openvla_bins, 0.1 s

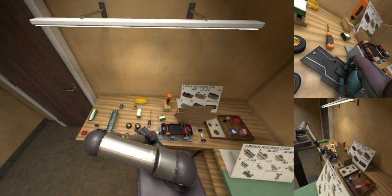R 36 369 901, 0 68 74, 70 -53 48, 16, tips 18 25 107, 17 68 108, 6 45 63, -10 43 56, -22 42 51. Base. Camera 926, 0 -68 -73

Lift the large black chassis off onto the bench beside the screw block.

127 123 124 128 126 126 42 128 128 128 128 128 128 128 128 129 128 127 129 128 128 128 128 128 128
